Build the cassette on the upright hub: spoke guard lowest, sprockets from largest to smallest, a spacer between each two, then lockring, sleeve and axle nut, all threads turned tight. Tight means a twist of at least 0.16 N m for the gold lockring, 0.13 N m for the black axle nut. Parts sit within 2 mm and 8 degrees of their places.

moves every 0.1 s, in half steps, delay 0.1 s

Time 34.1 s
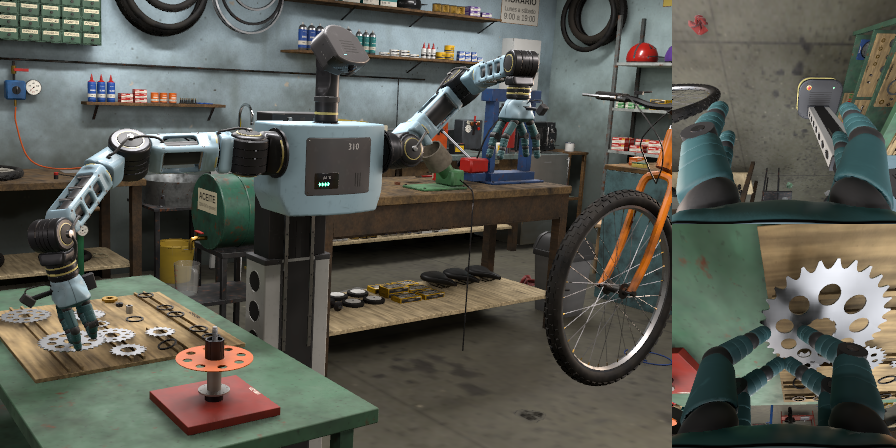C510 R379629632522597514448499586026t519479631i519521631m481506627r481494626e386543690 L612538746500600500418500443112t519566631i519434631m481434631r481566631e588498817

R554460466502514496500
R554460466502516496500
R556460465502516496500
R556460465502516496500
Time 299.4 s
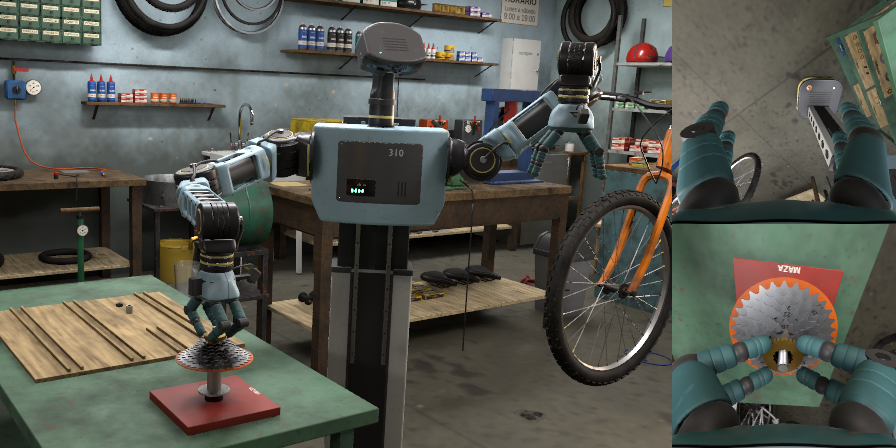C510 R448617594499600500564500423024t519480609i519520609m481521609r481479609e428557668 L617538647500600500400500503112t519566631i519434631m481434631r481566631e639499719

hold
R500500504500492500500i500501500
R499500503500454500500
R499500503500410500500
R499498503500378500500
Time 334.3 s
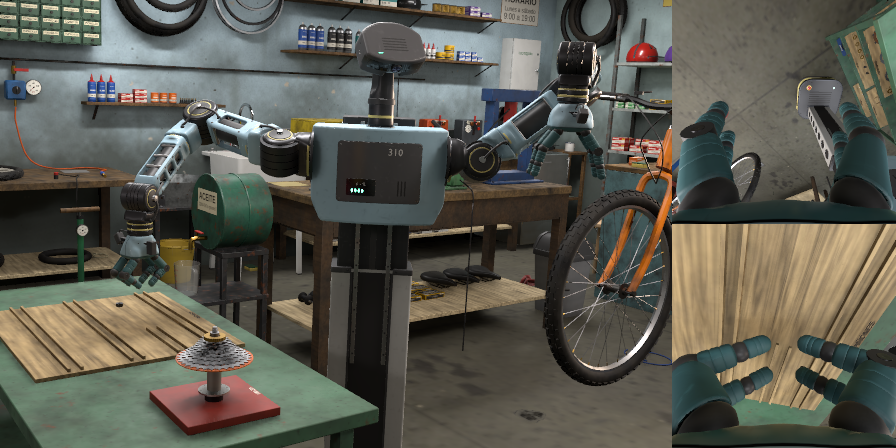C510 R385626711500600499560500580022t519481609i519519609m481519609r481481609e417527766 L616538647500600500400500503112t519566631i519434631m481434631r481566631e639498719

R440530617503480501500e516494516
R442530609501482502500e505490501
R447528599501484502500e498498497
R454528583501486502500e497508499
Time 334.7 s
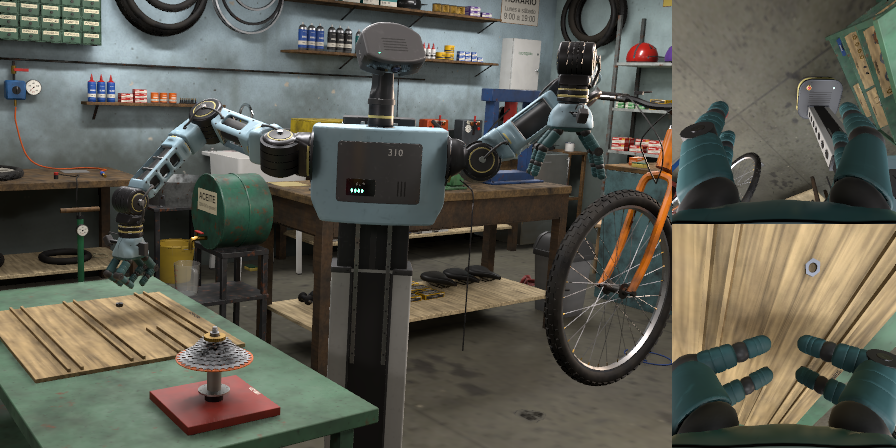C510 R375631730501600500551500586022t519481609i519519609m481519609r481481609e419527768 L616538647500600500400500503112t519566631i519434631m481434631r481566631e639499719

R464532568501486502500
R476536547501488502500
R488538526501492502500
R495528512
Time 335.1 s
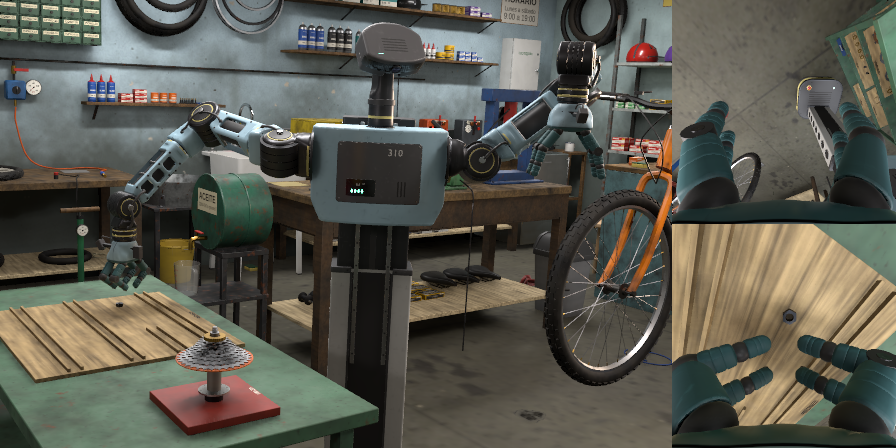C510 R369637741500600500544500590022t519481609i519519609m481519609r481481609e418531768 L616538647500600500400500503112t519566631i519434631m481434631r481566631e639499718

hold
hold
hold
hold
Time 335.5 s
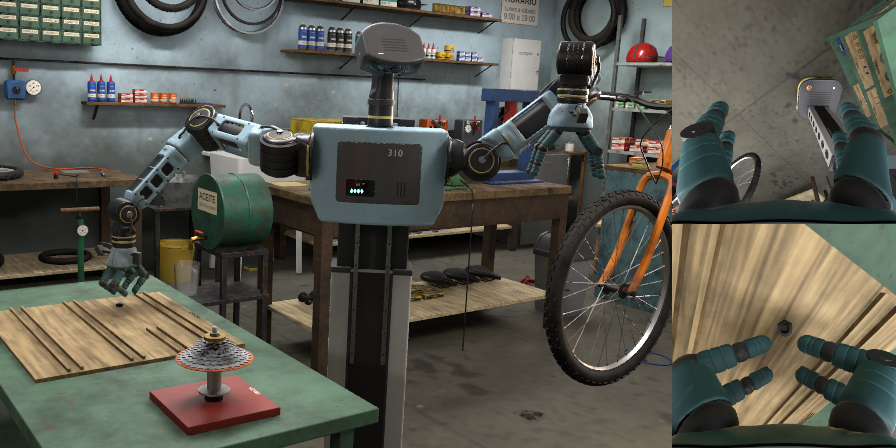C510 R369640742500600500543500590022t519481609i519519609m481519609r481481609e417532768 L616538647500600500400500503112t519566631i519434631m481434631r481566631e639499718

hold
hold
R501500497
hold
hold
R502498499
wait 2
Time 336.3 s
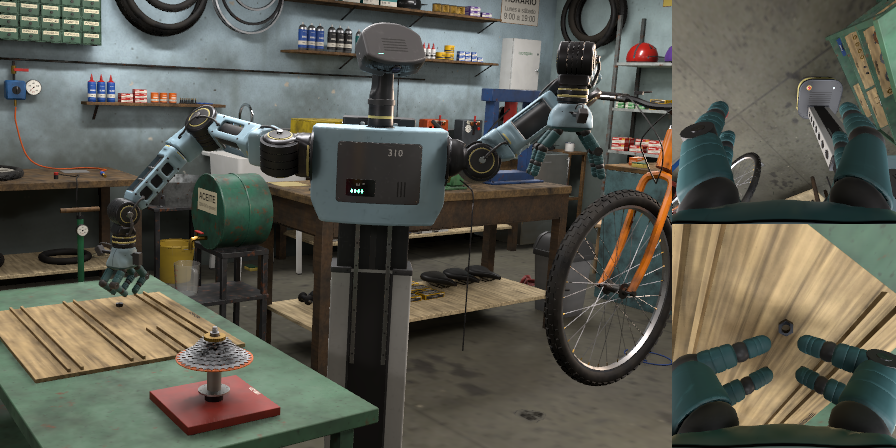C510 R369640742500600500543500590022t519481609i519519609m481519609r481481609e417531768 L616538647500600500400500503112t519566631i519434631m481434631r481566631e639499718

hold
R504510502500498500500
R504522502
R504532502
R504534502
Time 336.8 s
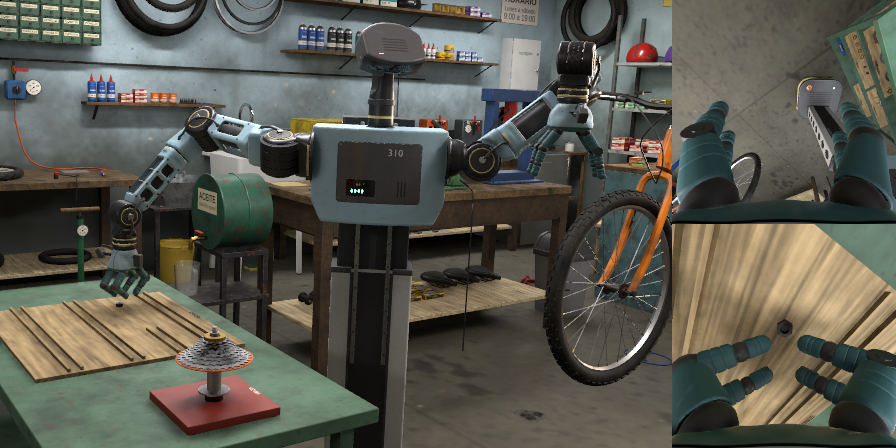C510 R369643742500600500542500591022t519481609i519519609m481519609r481481609e416533767 L616538647500600500400500503112t519566631i519434631m481434631r481566631e639499718

R502530503
R501522502
R500512500
hold
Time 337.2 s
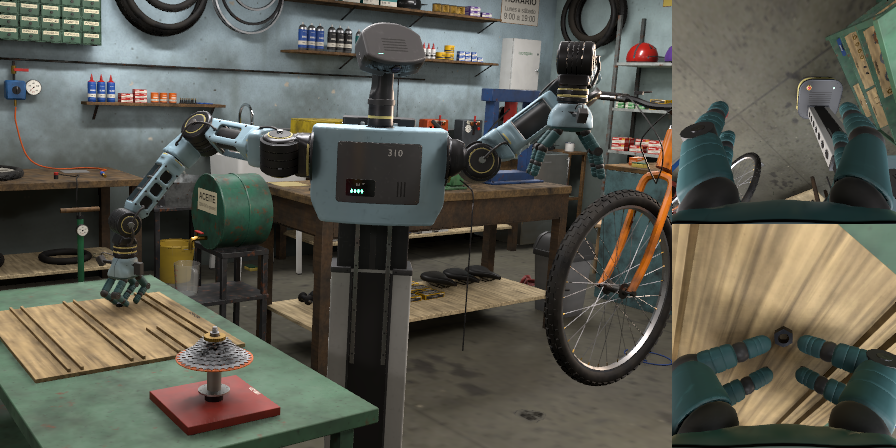C510 R369647742500600500542500591022t519481609i519519609m481519609r481481609e415535766 L616538647500600500400500503112t519566631i519434631m481434631r481566631e639499718

hold
Rt500505500i500495500m500495500r500505500
hold
Rt500505500i500495500m500495500r500505500
Rt500505500i500495500m500495500r500505500
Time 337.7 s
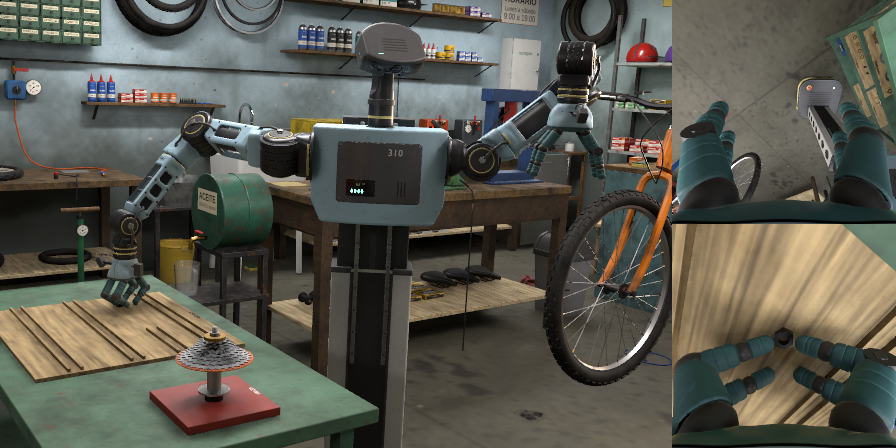C510 R369647742500600500542500591014t519486609i519516609m481515609r481485609e415536766 L616538647500600500400500503112t519566631i519434631m481434631r481566631e639499718

Rt500505500i500495500m500495500r500505500
Rt500505500i500495500m500495500r500505500
Rt500499500i500501500m500495500r500505500
Rm500495500r500505500
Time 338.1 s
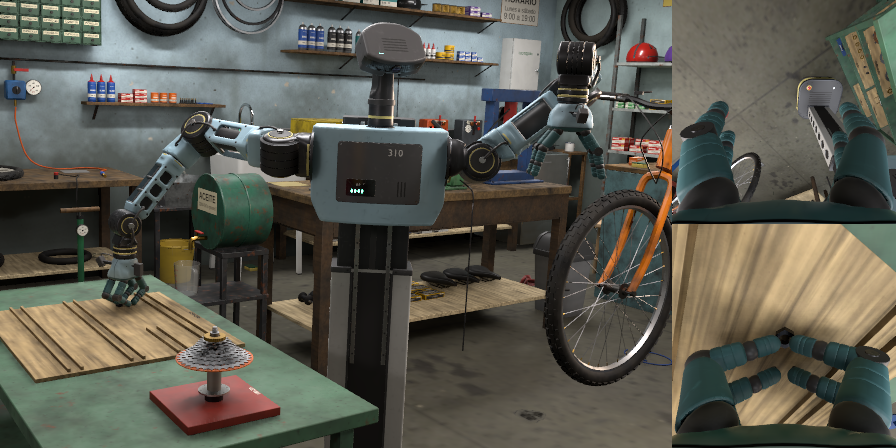C510 R369647742500600500542500591007t519490610i519513610m481510609r481490609e415535766 L616538647500600500400500503112t519566631i519434631m481434631r481566631e639499718

Rm500495500r500505500
Rt500503499i500497499m500499499r500501499
Rt500504498i500495498m500498497r500502497
Rt500504498i500495498
Rt500504498i500494497m500497497r500503497
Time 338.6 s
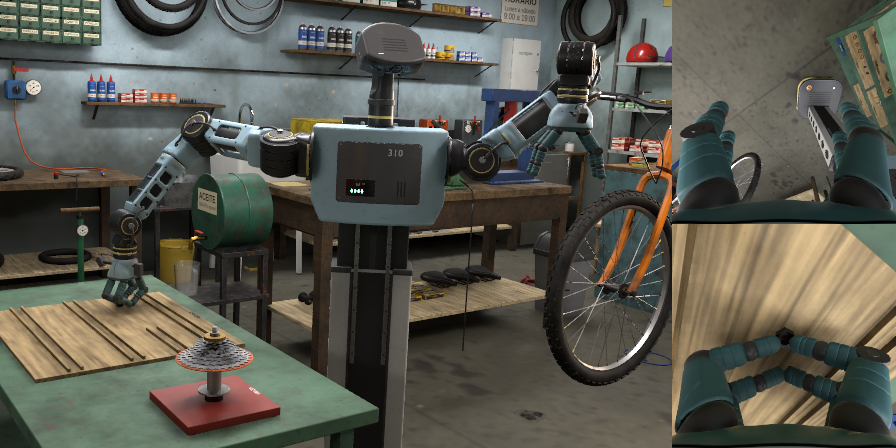C510 R369647742500600500542500591006t519490609i519513609m481506608r481494608e415535766 L616538647500600500400500503112t519566631i519434631m481434631r481566631e639499718

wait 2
R501496502
R501492502
R500484500
R502478499
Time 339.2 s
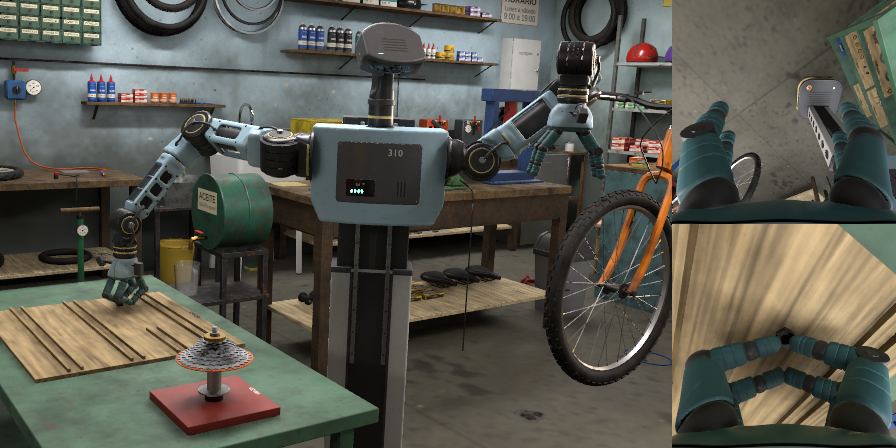C510 R369646742500600500542500591006t519490609i519513610m481506608r481494608e415535766 L616538647500600500400500503112t519566631i519434631m481434631r481566631e639499718

R503474501e512490512
R503472501
R501478502
hold
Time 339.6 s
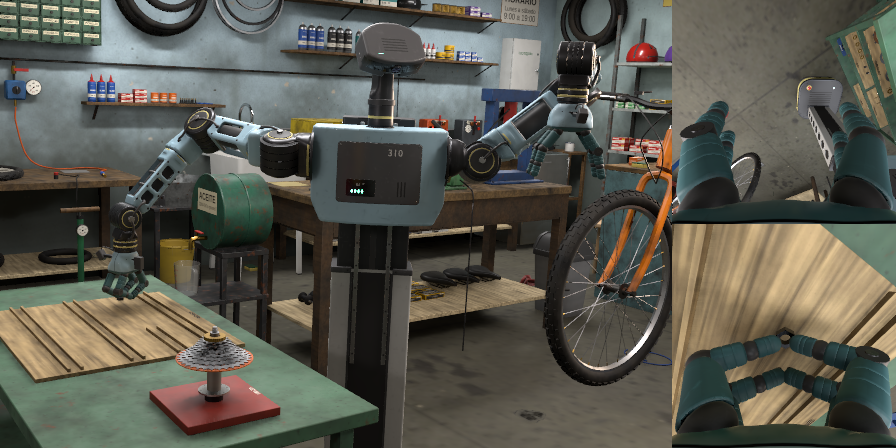C510 R369641742500600500542500591006t519490609i519513610m481506608r481494608e417533768 L616538647500600500400500503112t519566631i519434631m481434631r481566631e639499718

hold
hold
R509494483500488500500
R519488465500476500500
R527482447500464500500
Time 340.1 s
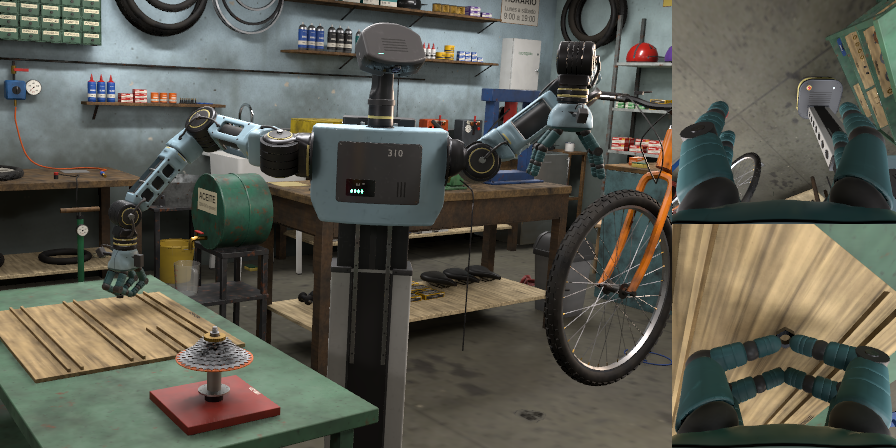C510 R370641741500600500540500592006t519490609i519513610m481506608r481494608e417531768 L616538647500600500400500503112t519566631i519434631m481434631r481566631e639499718

R532480437499458498500
R536480432499454498500
R538478431499452498500e494488490
R537478429500452500500e494490490
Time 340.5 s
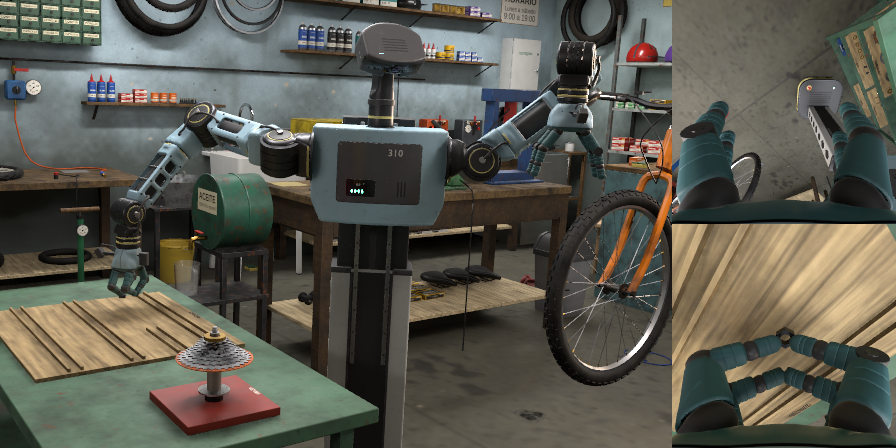C510 R375638731500600500517500599006t519490609i519513610m481506608r481494608e416528765 L616538647500600500400500503112t519566631i519434631m481434631r481566631e639499719

R537478429500452500500
R537478429500452500500
R537478429499452498500i500493495
R538478431499452498500
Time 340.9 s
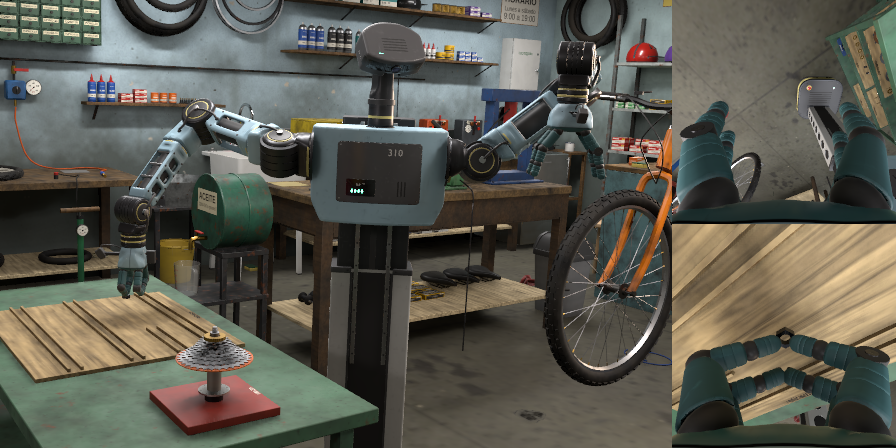C510 R381634719500600501488499599006t519490609i519513610m481506608r481494608e414527763 L616538647500600500400500503112t519566631i519434631m481434631r481566631e639499719

R538478431499450498500
R538478431499452498500
R538478431500452500500e485510483
R537478429500452500500e483510480
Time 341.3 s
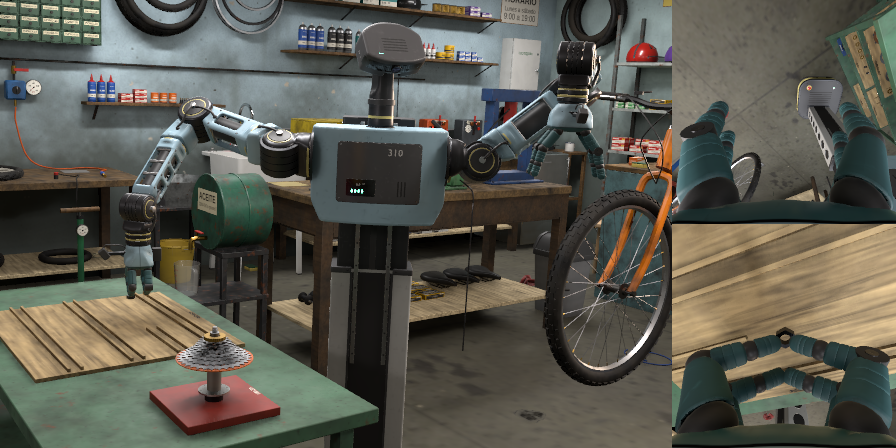C510 R387630707500600501461500592006t519490609i519513610m481506608r481494608e412526759 L616538647500600500400500503112t519566631i519434631m481434631r481566631e639499719

R537478429498452501500
R535478430497452499500
R538478431499452498500
R536478432499452498500
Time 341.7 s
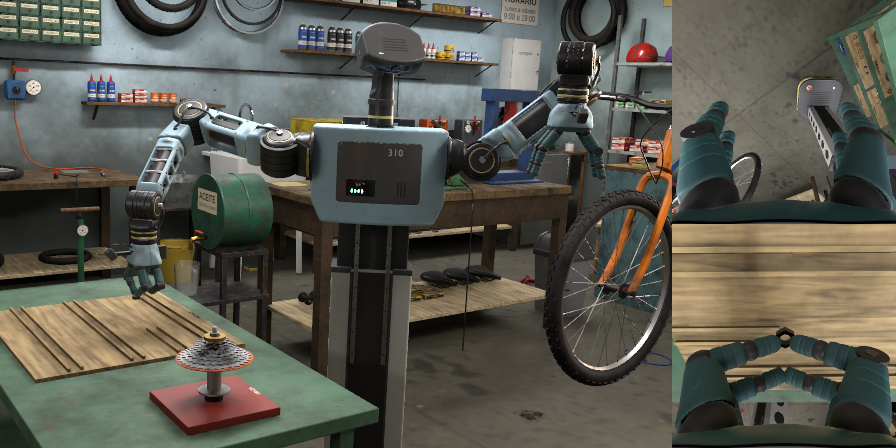C510 R393627695500600500437500578006t519490609i519513610m481506608r481494608e408528755 L616538647500600500400500503112t519566631i519434631m481434631r481566631e639499719

R538478431500452500500
R535478430500452500500
R535478430500452500500
R535476430499452498500
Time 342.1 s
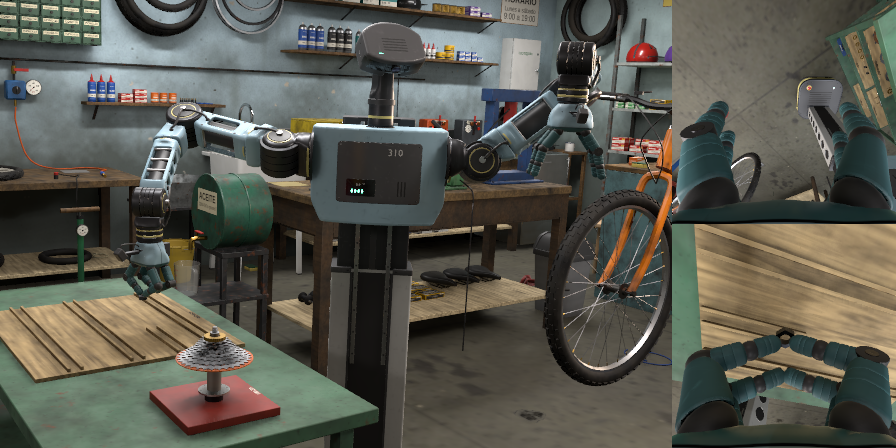C510 R400623682500600501416500554006t519490609i519513609m481506608r481494608e405530748 L616538647500600500400500503112t519566631i519434631m481434631r481566631e639499719

R538476431497452499500
R538476431497452499500
R538478431498452501500
R538478431500452500500
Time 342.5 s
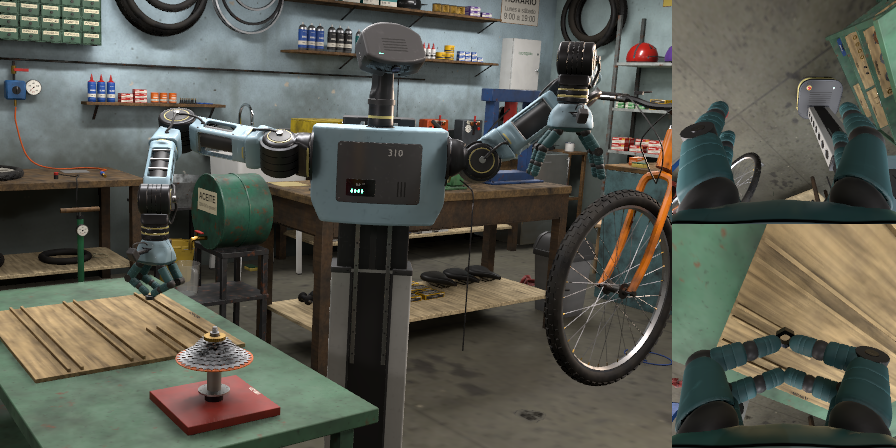C510 R405619671500600500405500532006t519490609i519513609m481506608r481494608e401534740 L616538647500600500400500503112t519566631i519434631m481434631r481566631e639499719

R538478431500452500500
R536478432499452498500
R536478432499452498500
R536476432499452498500
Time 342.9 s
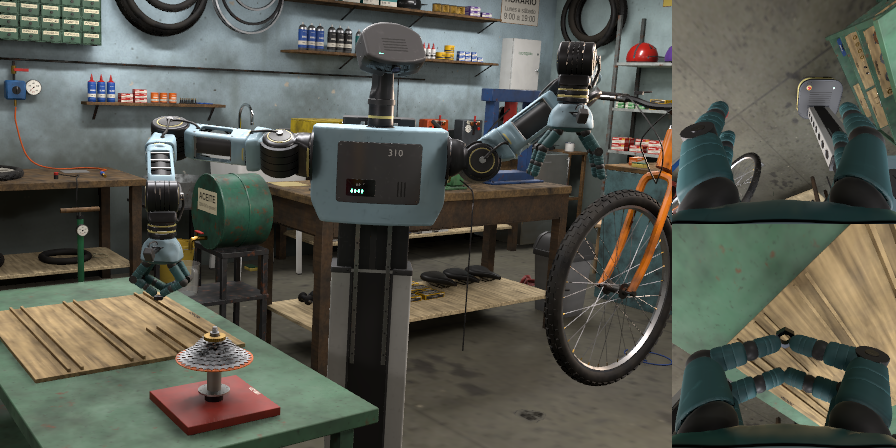C510 R411616659500600501400500505006t519490609i519513609m481506608r481494608e399538730 L616538647500600500400500503112t519566631i519434631m481434631r481566631e639499719

R536476432498452501500
R538476431498452501500
R538478431498452501500
R538476431498452501500
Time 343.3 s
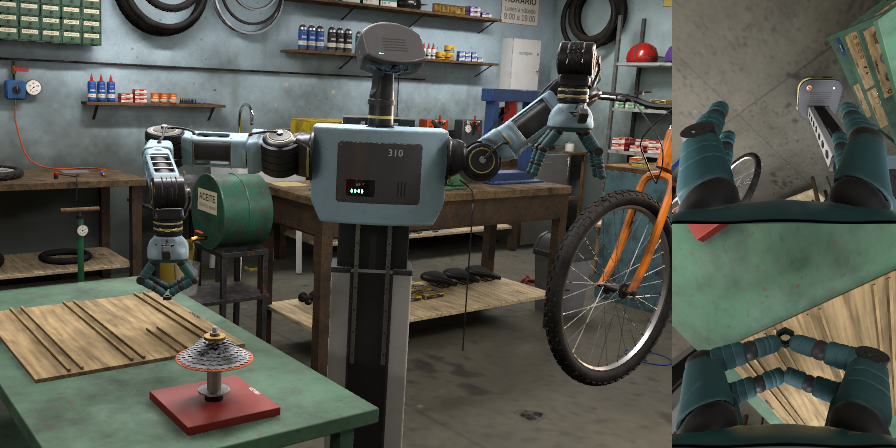C510 R418612646500600500404500473006t519490609i519513609m481506608r481494608e399543718 L616538647500600500400500503112t519566631i519434631m481434631r481566631e639499719

R536478432500452500500
R536476432500452500500
R536478432499452498500e515514428
R538478431497452499500
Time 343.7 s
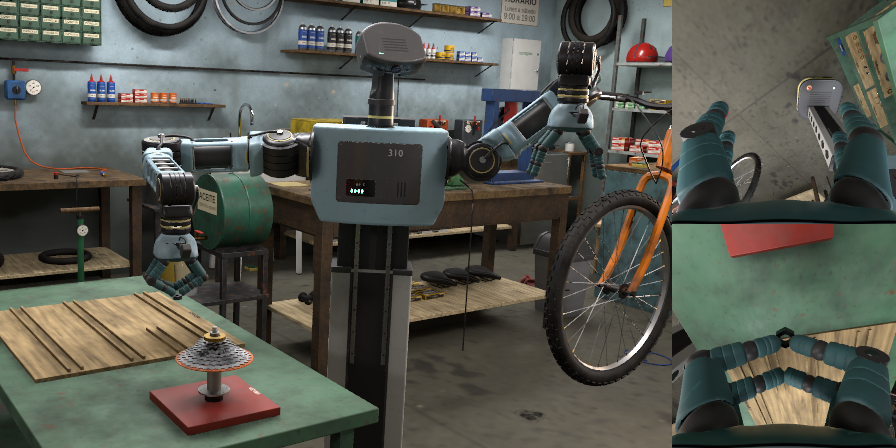C510 R423608636500600501413501451006t519490609i519513609m481506608r481494608e401547706 L616538647500600500400500503112t519566631i519434631m481434631r481566631e639499719

R537480429497452499500
R537484429498452501500
R535486433498454501500
R526492454498466501500
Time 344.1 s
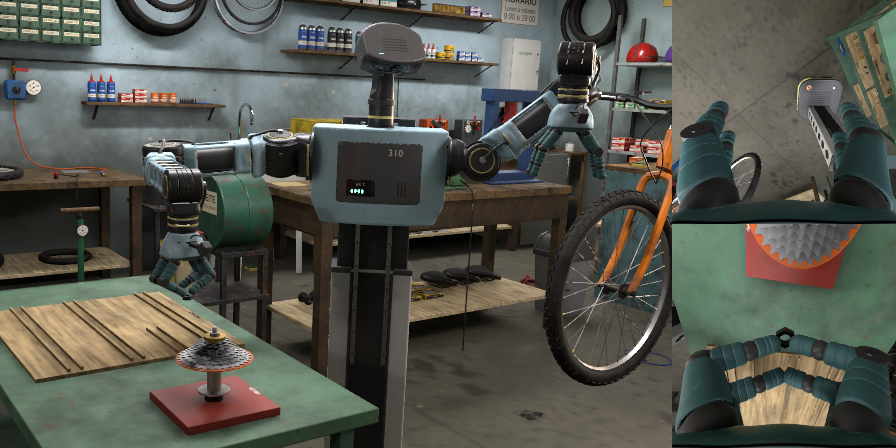C510 R429606623501600501430501428006t519490609i519513609m481506608r481494608e405549694 L616538647500600500400500503112t519566631i519434631m481434631r481566631e639499719

R514494477
hold
R501498502
hold
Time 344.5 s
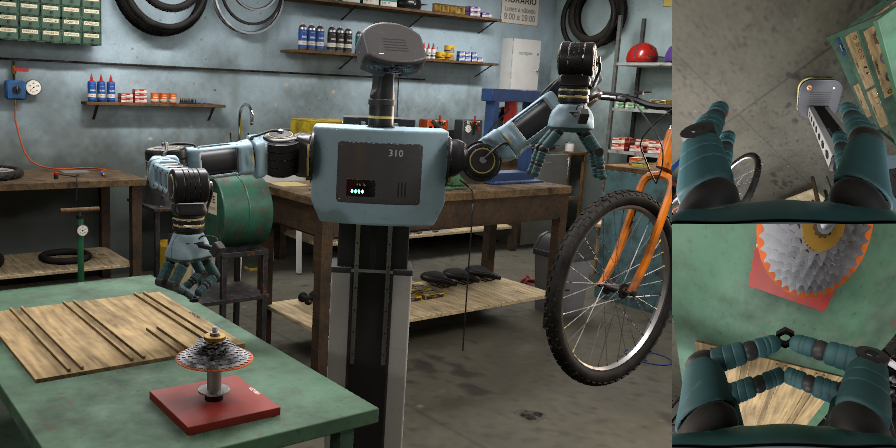C510 R432605619500600501439501421006t519490609i519513609m481506608r481494608e407549691 L616538647500600500400500503112t519566631i519434631m481434631r481566631e639499719

hold
Rt500503498i500493494
R503498498500498500500
R513498478500484500500
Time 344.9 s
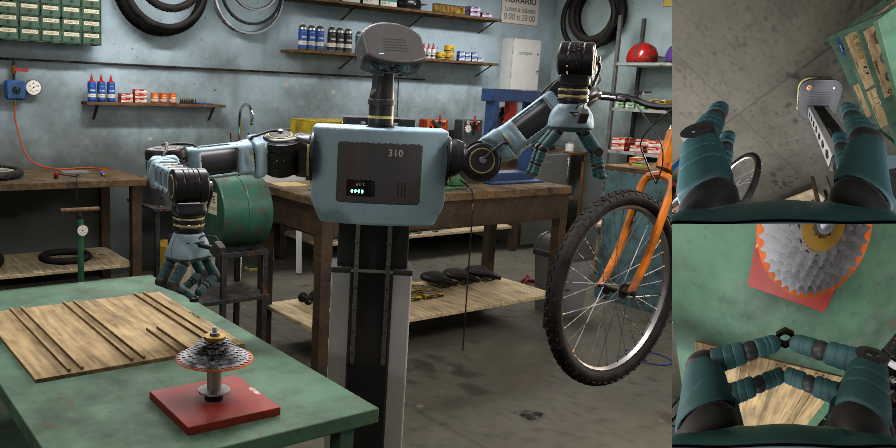C510 R432605619500600500439500421006t519490609i519512609m481506608r481494608e407549691 L616538647500600500400500503112t519566631i519434631m481434631r481566631e639499719

R525496455500470500500
R532496437500458500500
R537496429498454501500
R539496428498452501500i500494497
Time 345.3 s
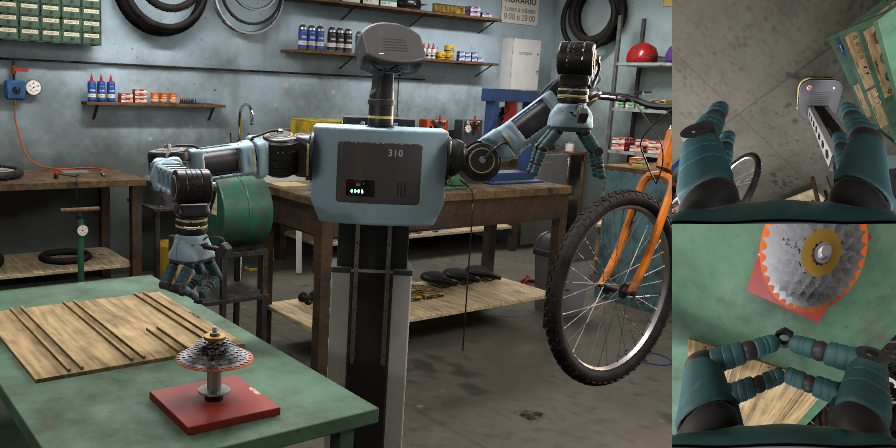C510 R436605611501600501453501412006t519489610i519512608m481506608r481494608e412550682 L616538647500600500400500503112t519566631i519434631m481434631r481566631e639499719

R538498431498452501500
R535504437497454499500
R530512445497460499500
R520522460497474499500
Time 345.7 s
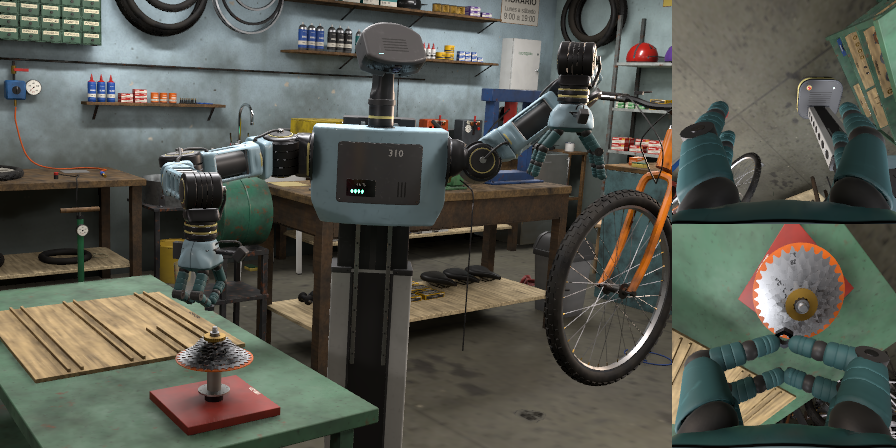C510 R442605600501600501478501402006t519489610i519512608m481506608r481494608e421551672 L616538647500600500400500503112t519566631i519434631m481434631r481566631e639499719

R512530477
R504524491498496501500
hold
hold
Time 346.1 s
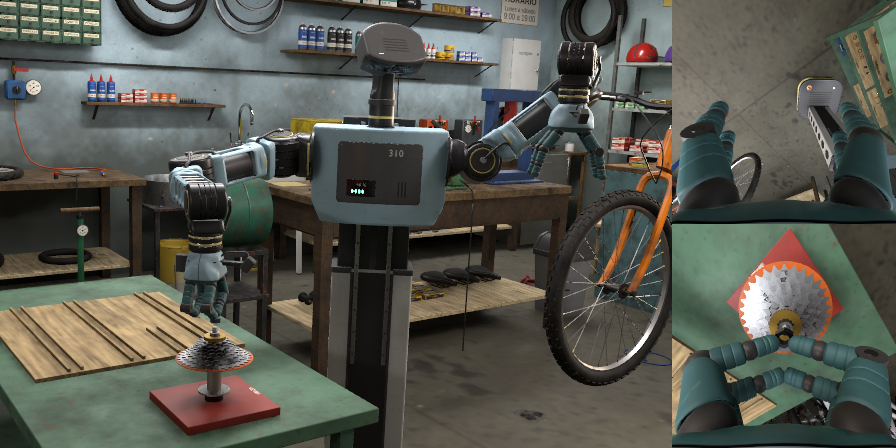C510 R444609595501600501486501401006t519489610i519512608m481506608r481494608e425552669 L617538647500600500400500503112t519566631i519434631m481434631r481566631e639499719

hold
hold
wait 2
R499498505
hold
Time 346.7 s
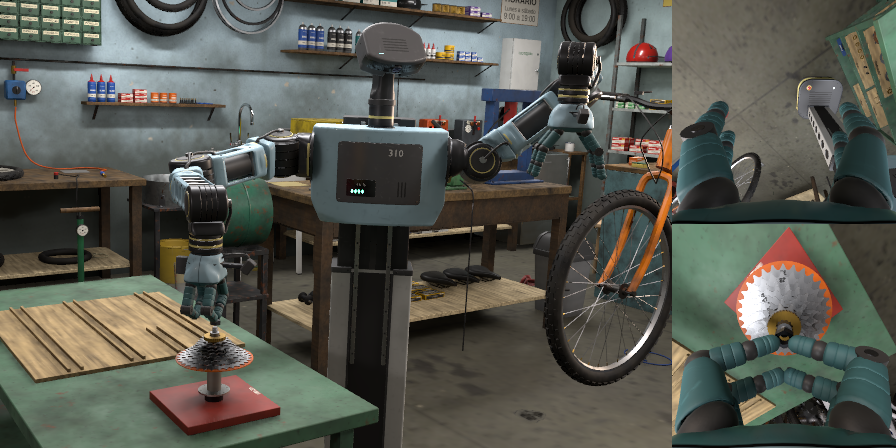C510 R444609595500600500486500401006t519489610i519512608m481506608r481494608e425552669 L616538647500600500400500503112t519566631i519434631m481434631r481566631e639499719

hold
Rt500505497i500495497
hold
hold
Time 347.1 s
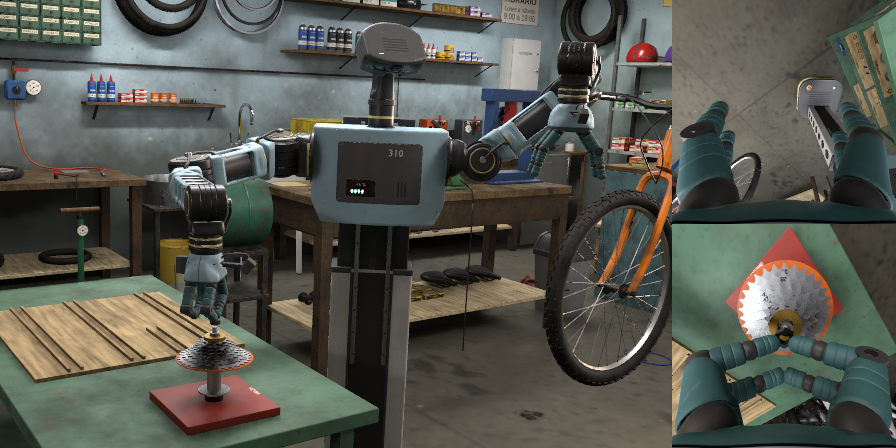C510 R444609595500600500486500401006t519489610i519512609m481506608r481494608e424552670 L616538647500600500400500503112t519566631i519434631m481434631r481566631e639499719

R500502500
R502502499
R502504499
R500506500
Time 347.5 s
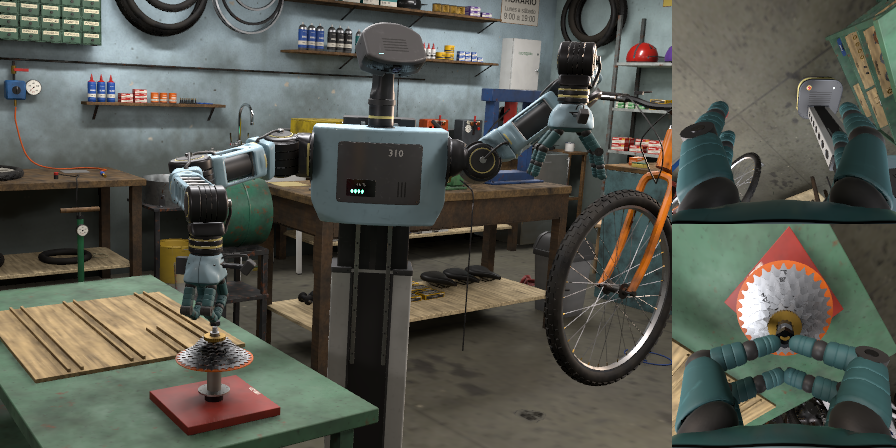C510 R444610595500600500486500401006t519490610i519512609m481506608r481494608e425552669 L616538647500600500400500503112t519566631i519434631m481434631r481566631e639499719

R498506501
R499506503
R499506503
R499508503
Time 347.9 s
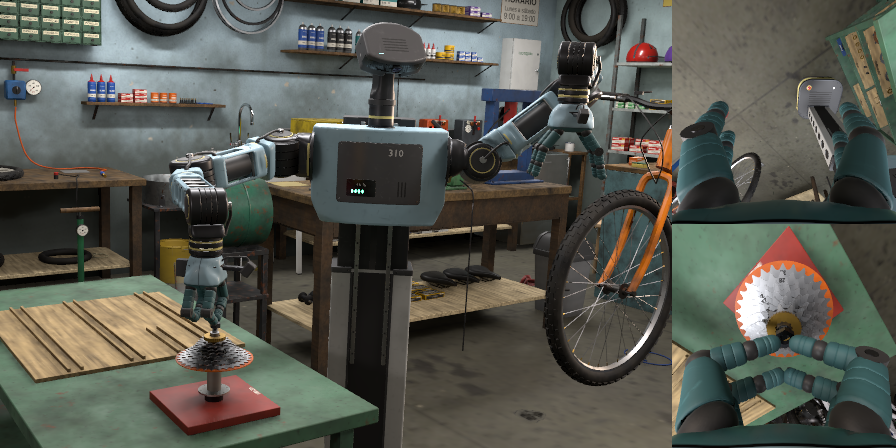C510 R444611595500600500486500401006t519490610i519512609m481506608r481494608e425553669 L617538647500600500400500503112t519566631i519434631m481434631r481566631e639499719

R498508501
R498506501
hold
hold
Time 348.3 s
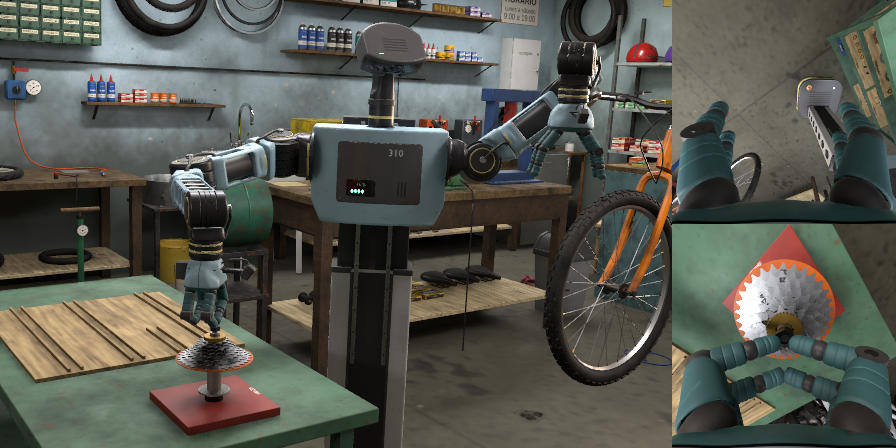C510 R444612595500600500487500401006t519489610i519512609m481506608r481494608e425553669 L617538647500600500400500503112t519566631i519434631m481434631r481566631e639499719

hold
R502502508501542502500
R504502514501586502500
R509502518501622502500
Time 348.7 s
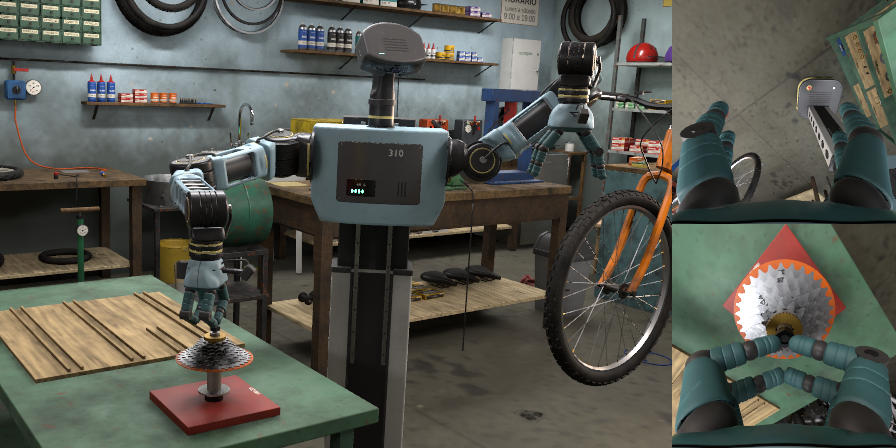C510 R444612596500600500469500405006t519489610i519512609m481506608r481494608e425553670 L617538647500600500400500503112t519566631i519434631m481434631r481566631e639499719

R513504518498634501500
R516504516498636501500
R519502512500636500500
R521502508502636499500
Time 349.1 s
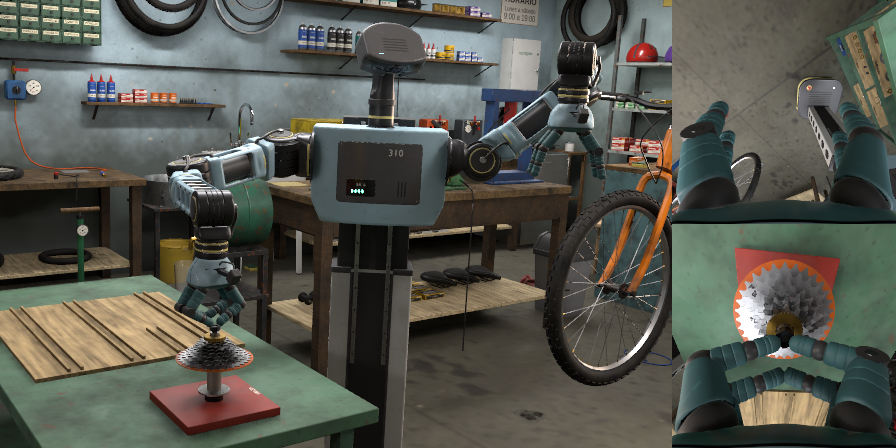C510 R447612599500600500407500462006t519490609i519512609m481506608r481494608e423554671 L617538647500600500400500503112t519566631i519434631m481434631r481566631e639499719

R521502504502638499500
R522502501500638500500
R521502497500638500500
R521502492500636500500
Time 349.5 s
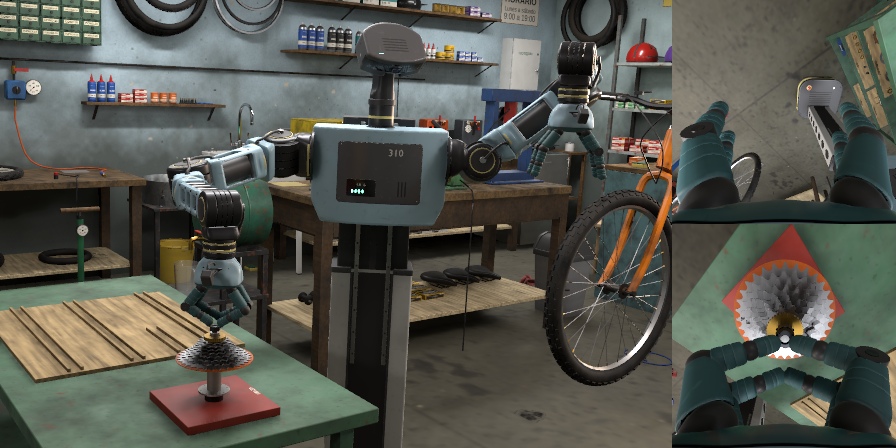C510 R450612599500600500405500530006t519490609i519512609m481506608r481494608e424555671 L617538647500600500400500503112t519566631i519434631m481434631r481566631e639499719

R519502489500636500500
R515502486500636500500
R511502484500636500500
R508502482500636500500
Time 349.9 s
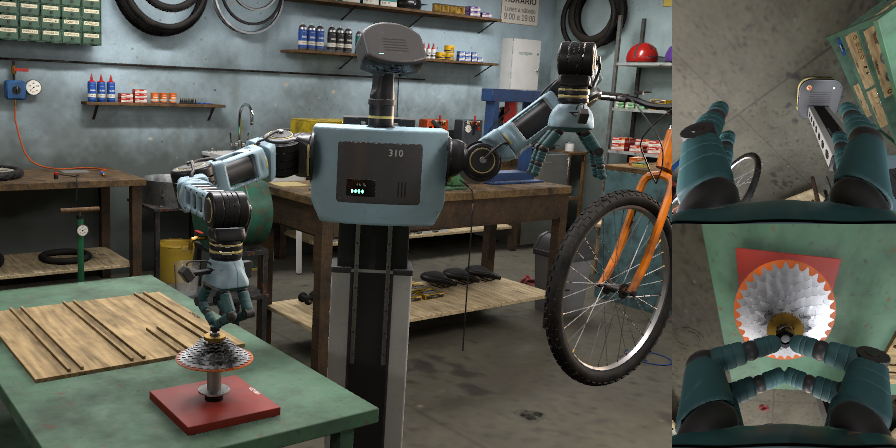C510 R453612596500600500453500588006t519490609i519513609m481506608r481494608e427556668 L617538647500600500400500503112t519566631i519434631m481434631r481566631e639499719

R504502479500636500500
R499502479500638500500
R495502480500638500500
R491502482499636498500
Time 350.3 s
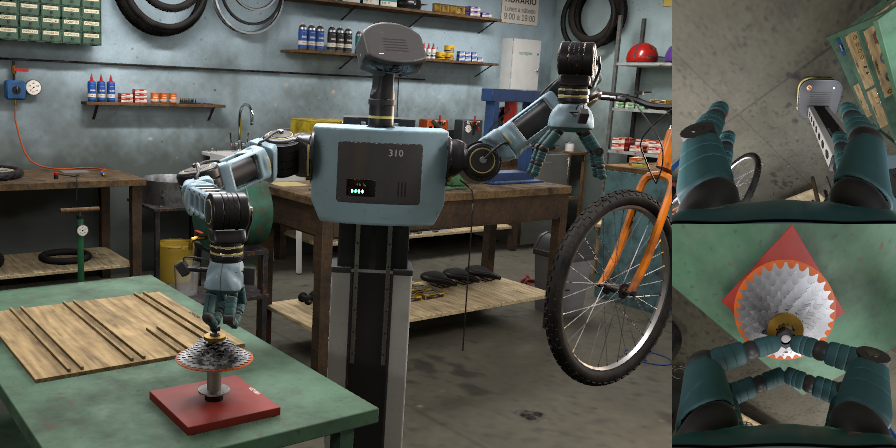C510 R453612593500600500530500596006t519490609i519513609m481506608r481494608e431557666 L617538647500600500400500503112t519566631i519434631m481434631r481566631e639499719

R488502484498636501500
R486502488498636501500
R482502490498636501500
R482502492500636500500
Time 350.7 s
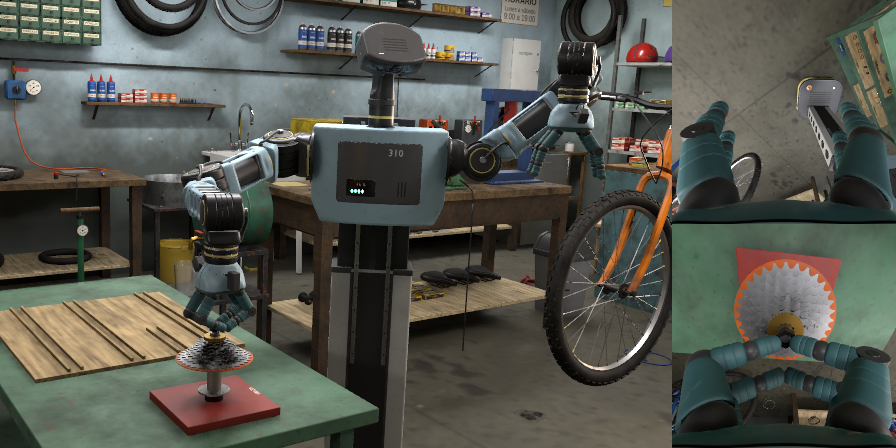C510 R450612590499600500588500547006t519490609i519513609m481506608r481494608e433557665 L616538647500600500400500503112t519566631i519434631m481434631r481566631e639499719

R480502498500636500500
R479502501498638501500
R480502505498638501500
R480502510498638501500
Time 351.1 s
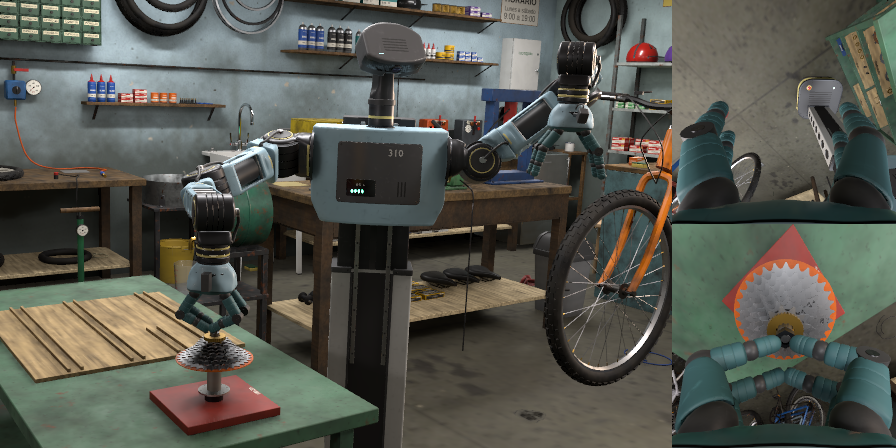C510 R446612590500600500592500462006t519490609i519513609m481506608r481494608e433558665 L616538647500600500400500503112t519566631i519434631m481434631r481566631e639499719

R484502512500630500500
R490502511500592500500
R494502506500550500500
hold
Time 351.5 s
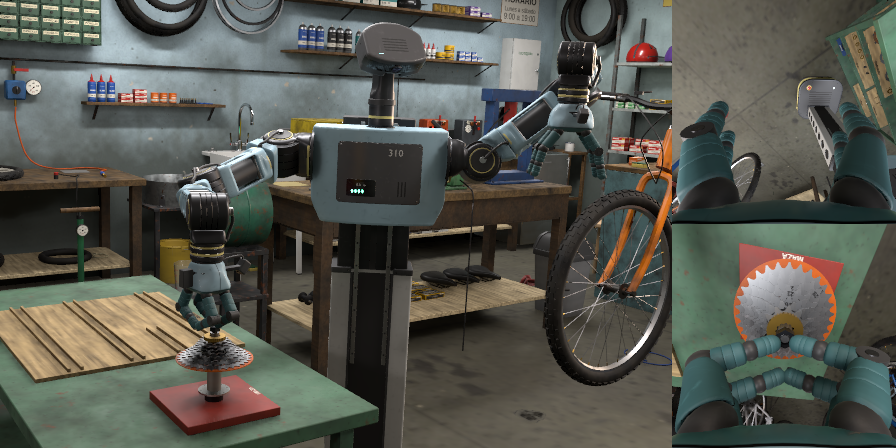C510 R444612592500600500564500423006t519490609i519512609m481506608r481494608e431559667 L616538647500600500400500503112t519566631i519434631m481434631r481566631e639499719

R500502500500506500500
hold
hold
Rt500502498i500497498m500499499r500501499
Rt500500499i500500499m500501500r500501500
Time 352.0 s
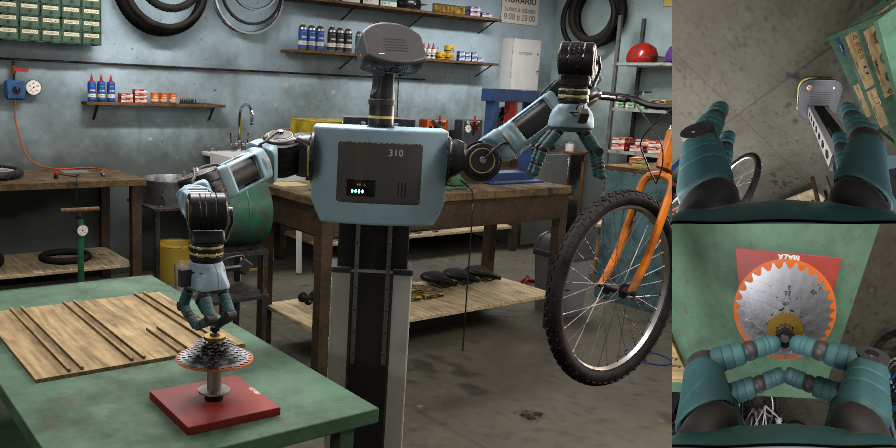C510 R444612592500600501562501422007t519489609i519512609m481507608r481494608e431559667 L617538647500600500400500503112t519566631i519434631m481434631r481566631e639499719

Rt500498500i500502500m500502500r500498500
Rt500496500i500505500m500504500r500496500
Rt500495501i500504501m500504500r500495500
Ri500501500
Rm500502500
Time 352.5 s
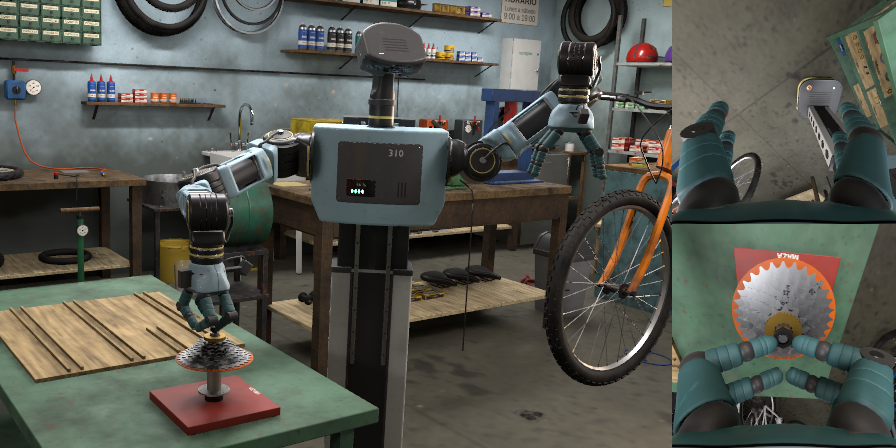C510 R445613591500600501562501422015t519485609i519516609m481511608r481490608e431559666 L617538647500600500400500503112t519566631i519434631m481434631r481566631e639499719

Rm500503500r500497500
R503498501500476500500m500504500r500497500
R507498496500434500500t500501500m500503501r500497501
R514498492500394500500
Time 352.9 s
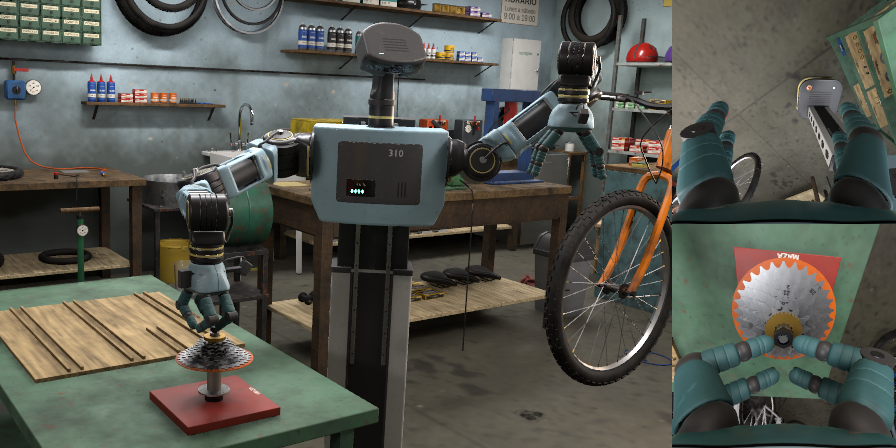C510 R445612591500600501567501426015t519484610i519515609m481514608r481486608e432559666 L616538647500600500400500503112t519566631i519434631m481434631r481566631e639499719

R518500491500370500500
R522498494499362498500
R522498498499362498500r500499500
R521498504499362498500
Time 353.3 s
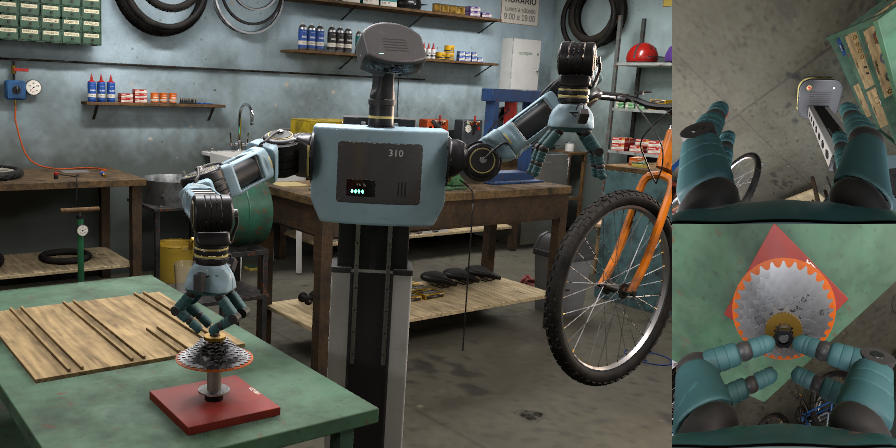C510 R448613589500600501599500489014t519485609i519515609m481515609r481485609e433558665 L617538647500600500400500503112t519566631i519434631m481434631r481566631e639499719

R521500508500362500500
R519498512498360501500
R516498516500360500500
R514498520500360500500m500501500
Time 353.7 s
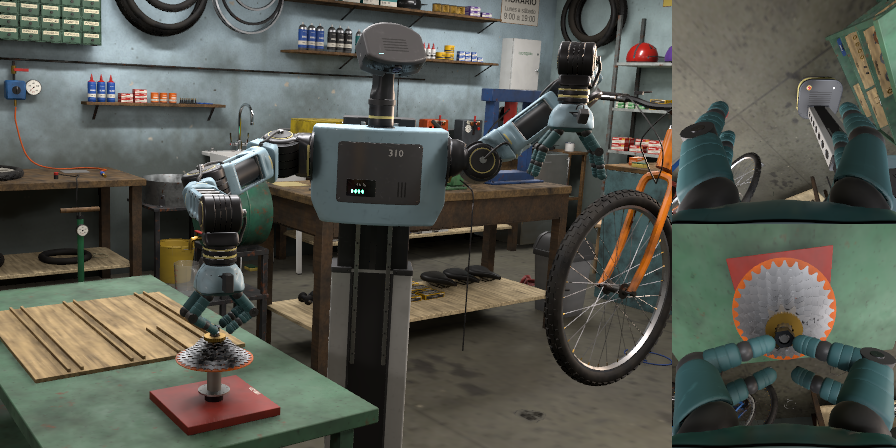C510 R452612591500600500570500571014t519485609i519515609m481515609r481485609e432557665 L617538647500600500400500503112t519566631i519434631m481434631r481566631e639499719

R511500522500362500500
R505500525500362500500
R501500525502362499500
R496498525502360499500
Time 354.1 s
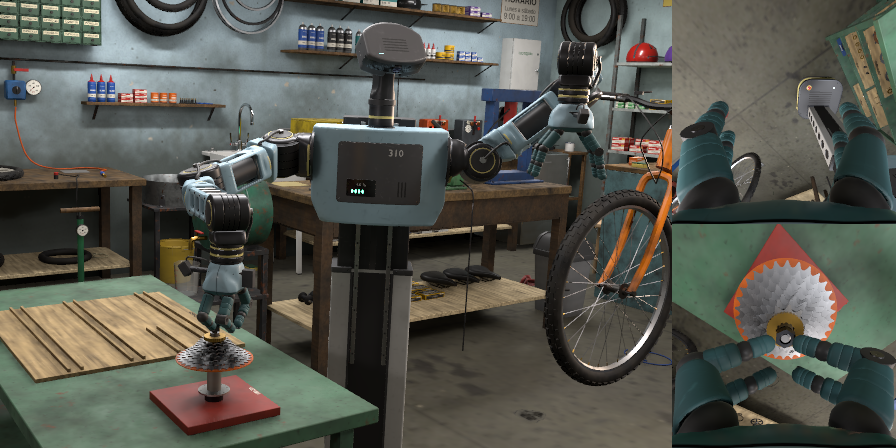C510 R453613594499600500507500600014t519485609i519515609m481516609r481484609e429557667 L617538647500600500400500503112t519566631i519434631m481434631r481566631e639499719

R493498523502360499500
R490498522500360500500
R486500520499362498500
R481500516500362500500
